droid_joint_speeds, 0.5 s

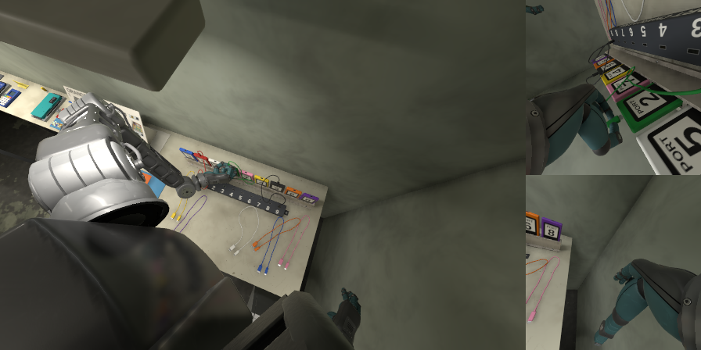R joints -54 12 4 142 5 -51 9, 251 -266 257, -1 0 -100, 100 0 -1, 96, tips 15 -12 123, 21 106 124, 4 106 125, -13 107 122. L joints -14 67 -71 100 86 68 -119, 261 388 177, 84 50 -22, -49 87 9, 0, tips 19 -35 106, 19 -56 107, 6 -45 63, -10 -43 56. Torso joints 696. Base. Camera 191 42 972, 19 25 -95, 80 -59 0

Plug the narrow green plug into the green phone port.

[0.00, 0.00, 0.00, 0.00, 0.00, 0.00, 0.00, 0.00, 0.000, 0.000, 0.000, 0.000, 0.000, 0.000, 0.000, 0.000, 0.000, 0.000, 0.000, 0.000, 0.00, -0.02, 0.00, -0.03, -0.01, 0.00, 0.01, 1.00, 0.000, 0.000, 0.000, 0.001, 0.000, 0.004, 0.000, 0.000, 0.000, 0.000, 0.000, 0.000, 0.000, 0.000, 0.000, 0.000]
